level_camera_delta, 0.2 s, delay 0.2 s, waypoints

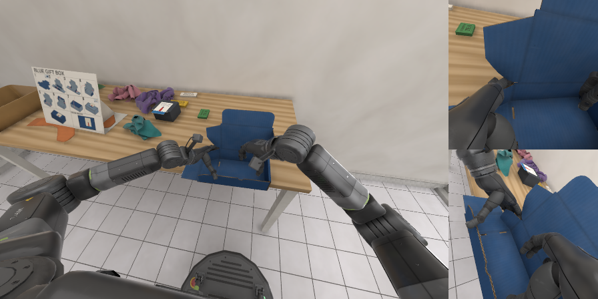R 92 450 328, -2 100 1, -54 -2 84, 71, tips 15 4 124, 24 90 125, 7 90 125, -10 40 66, -22 39 59. L -23 508 373, 69 70 -18, -5 -20 -98, 96, tips 15 36 106, 21 -130 107, 4 -130 108, -12 -131 104, -31 -125 83. Base. Head 10 45. Camera 1358, -1 74 67, 100 1 0

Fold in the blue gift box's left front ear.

R495580520500502499509t500496500i500505500m500504500r500500500l501500500 L501499500500501500500i499500500m500500500r500501501l500500501 B500500500 E499500
